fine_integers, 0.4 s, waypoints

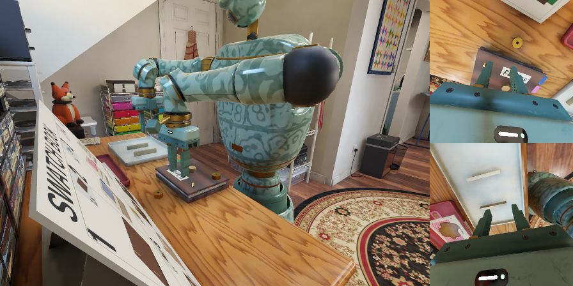R 405 -256 109, 0 0 -100, -100 -1 0, 44. L 467 99 74, 1 0 -100, 17 -98 0, 38. Base. Camera 714 567 317, -59 -75 -31, -79 61 2
40538,-25552,10925,22291,-22115,30,4402,46718,9890,7411,31253,2748,90,3784,0,0,0

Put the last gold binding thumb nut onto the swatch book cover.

40531,-25568,10919,22293,-22118,14,4402,51669,8081,5277,30816,5609,96,3784,-1,2,2
